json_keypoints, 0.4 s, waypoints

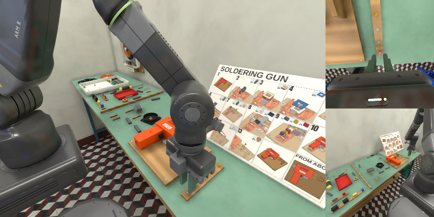R 366 -371 52, 0 0 -100, 0 -100 0, 19. Base. Camera 179 -540 402, 52 72 -47, 79 -61 -5
{"arm": {"points": [366.1, -370.8, 171.7, 365.7, -351.1, 51.7, 365.7, -390.5, 51.7]}, "base": [0.0, 0.0, 0.000]}

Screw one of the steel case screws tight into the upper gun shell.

{"arm": {"points": [367.4, -370.2, 139.4, 367.8, -351.2, 19.3, 367.8, -390.6, 19.6]}, "base": [0.0, 0.1, 0.000]}
